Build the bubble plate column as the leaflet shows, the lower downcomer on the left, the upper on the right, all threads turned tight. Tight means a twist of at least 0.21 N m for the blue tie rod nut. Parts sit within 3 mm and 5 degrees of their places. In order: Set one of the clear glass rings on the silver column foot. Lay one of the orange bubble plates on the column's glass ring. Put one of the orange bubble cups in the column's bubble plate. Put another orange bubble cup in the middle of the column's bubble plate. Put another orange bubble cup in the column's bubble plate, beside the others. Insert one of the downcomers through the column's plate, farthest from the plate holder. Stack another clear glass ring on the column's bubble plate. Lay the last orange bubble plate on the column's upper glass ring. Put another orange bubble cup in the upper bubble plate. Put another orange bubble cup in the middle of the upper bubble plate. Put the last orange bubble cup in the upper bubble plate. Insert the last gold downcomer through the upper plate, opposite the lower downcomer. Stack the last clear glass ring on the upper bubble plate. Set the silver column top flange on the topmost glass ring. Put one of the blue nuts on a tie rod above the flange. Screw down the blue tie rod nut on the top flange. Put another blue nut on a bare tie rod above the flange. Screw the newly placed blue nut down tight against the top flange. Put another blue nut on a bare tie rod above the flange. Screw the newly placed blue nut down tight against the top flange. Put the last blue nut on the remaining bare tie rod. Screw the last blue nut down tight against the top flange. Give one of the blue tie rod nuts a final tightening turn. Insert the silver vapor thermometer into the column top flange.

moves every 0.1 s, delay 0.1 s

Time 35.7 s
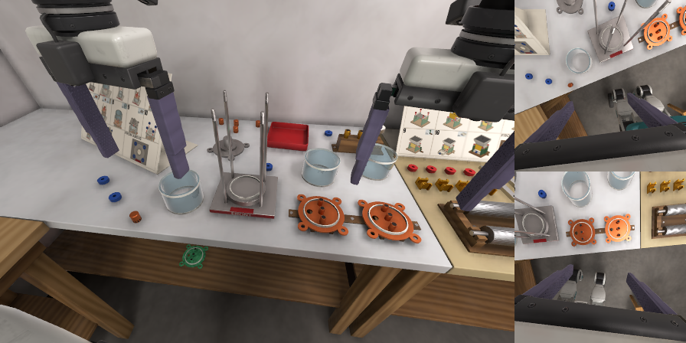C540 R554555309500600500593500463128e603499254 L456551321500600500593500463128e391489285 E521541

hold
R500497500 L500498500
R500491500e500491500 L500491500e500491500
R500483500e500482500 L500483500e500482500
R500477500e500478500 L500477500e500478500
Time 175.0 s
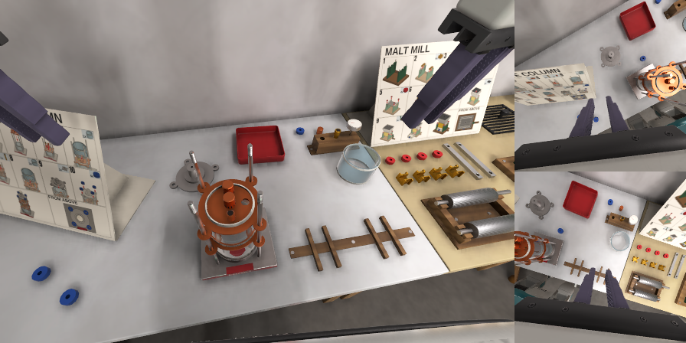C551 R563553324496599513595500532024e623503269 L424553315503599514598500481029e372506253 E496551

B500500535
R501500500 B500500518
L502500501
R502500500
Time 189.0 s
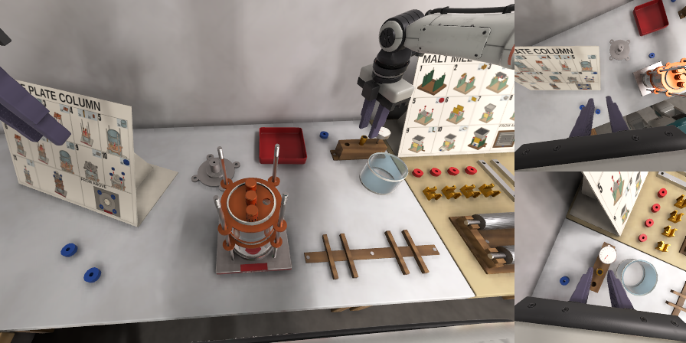C551 R583607378517598505531500405034e592524305 L425553315503599514598500481029e372506254 E496551

R500515500
R500508500
hold
hold
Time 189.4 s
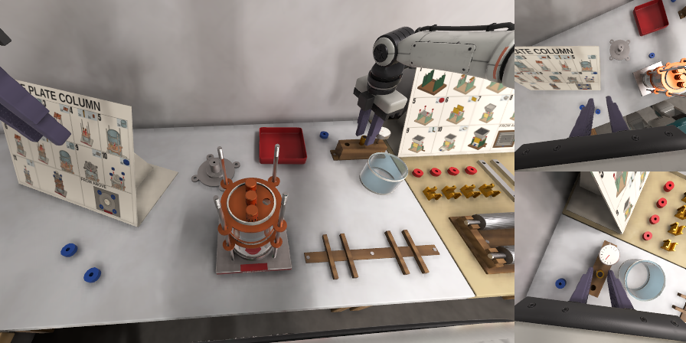C551 R582613378517598505531500405034e592526305 L425553315503599514598500481029e372506254 E496551

R500500500500500500477
hold
hold
hold
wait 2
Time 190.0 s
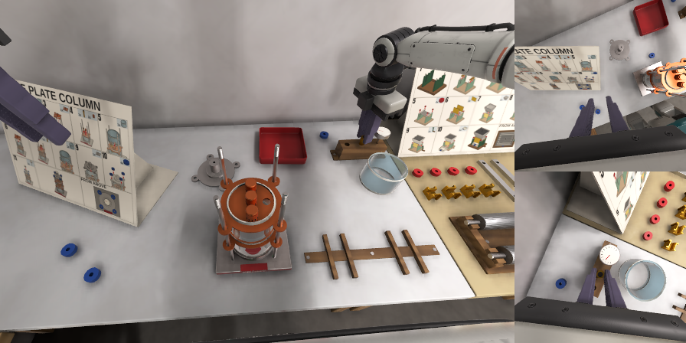C551 R582613378517598505531500405018e592526305 L425553315503599514598500481029e372506254 E496551

hold
R500500500500500500492
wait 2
R500488500
R500475500
R500467500e501482496
R500464499e500480496
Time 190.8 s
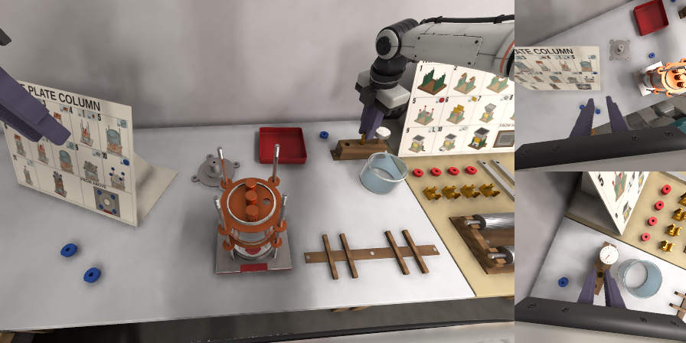C551 R582605378517598506531500405018e593522304 L425553315503599514598500481029e372506254 E496551

R499456499e499479496
R498450498e498478495
R493453493500501500500e499477494
R485462486
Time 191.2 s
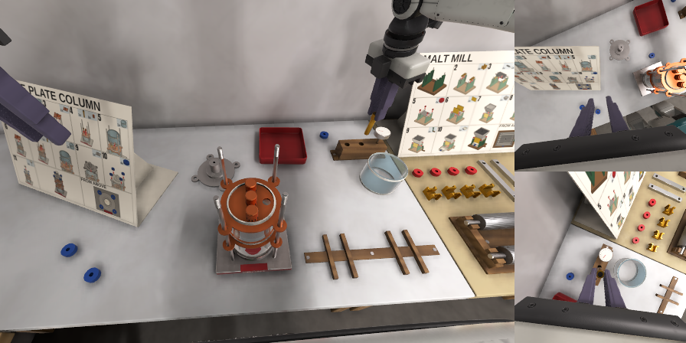C551 R582585378517598506531500405018e593512302 L425553315503599514598500481029e372506254 E496551

R475469477500502500500
R466471468499503500500
R461472464499503500500
R460473463499503500500e498478489
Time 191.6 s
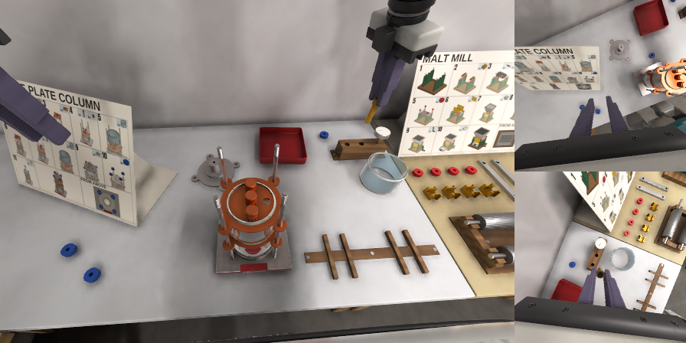C551 R569571366517598506528501404018e595503297 L425553315503599514598500481029e372506254 E496551

R459473462499504501500e494477490
R459472462499504501500
R459472462499504500500
R459473462499504500500
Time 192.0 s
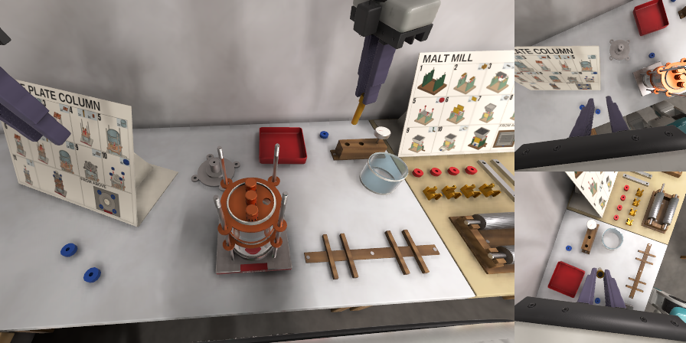C551 R551559350517598505523501403018e591493293 L425553315503599514598500481029e372506254 E496551

R459473462499505500500
R459473463499505501500e479478492
R459473463499504501500
R459473462499504500500
